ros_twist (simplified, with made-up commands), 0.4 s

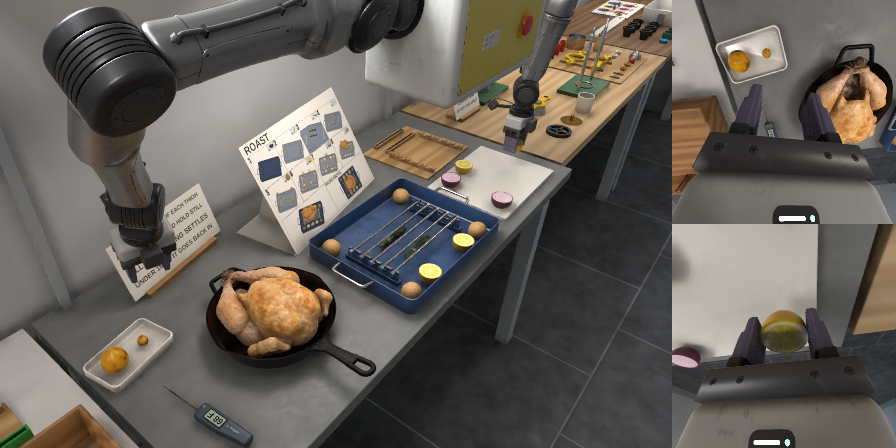R 99 -608 80, 0 0 -100, 3 -100 0, 50. L 266 532 229, 30 -6 -95, -22 -98 0, 50. Base. Camera -490 858 875, 54 -60 -60, -74 -67 0

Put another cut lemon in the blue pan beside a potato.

right_twist: {linear: {x: 0.055, y: 0.192, z: 0.043}, angular: {x: 0.00, y: 0.00, z: 0.00}}
right_gripper: {position: 0.049}
left_twist: {linear: {x: 0.000, y: 0.000, z: 0.000}, angular: {x: 0.00, y: 0.00, z: 0.00}}
left_gripper: {position: 0.050}
cmd_vel: {linear: {x: 0.000, y: 0.000}, angular: {z: 0.000}}
